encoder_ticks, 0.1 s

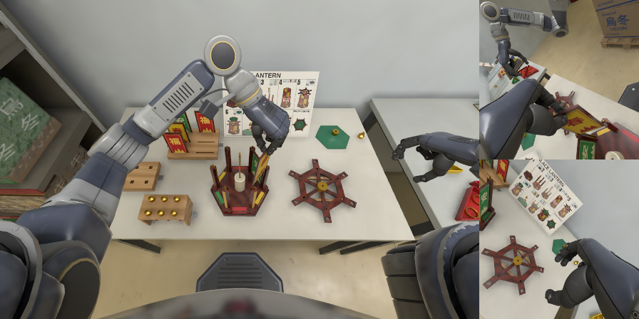R joints 94 48 -44 110 71 -104 -24, 347 -432 333, 0 1 -100, 97 26 1, 52, tips 15 13 124, 24 80 125, 7 80 125, -10 41 66, -21 39 59. L joints 9 69 -56 86 94 -93 -46, 383 -71 357, -2 -5 -100, 47 88 -5, 0, tips 16 -39 124, 17 -54 126, 6 -45 64, -10 -43 57, -21 -41 52. Torso joints 682. Base. Head 0 57. Camera 103 -2 749, 54 0 -84, 0 -100 0
3121,2598,1543,3304,2861,863,1780,52,15,13,124,24,80,125,7,80,125,-10,41,66,-21,39,59,2150,2828,1414,3026,3116,987,1528,0,16,-39,124,17,-54,126,6,-45,64,-10,-43,57,-21,-41,52,682,0,0,2048,2048,2700

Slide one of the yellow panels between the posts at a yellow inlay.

3121,2597,1542,3305,2860,863,1780,52,15,13,124,24,80,125,7,80,125,-10,41,66,-22,39,59,2165,2823,1409,3035,3121,1001,1536,0,18,-48,122,18,-44,123,6,-45,65,-10,-43,57,-21,-41,52,682,0,0,2048,2050,2699
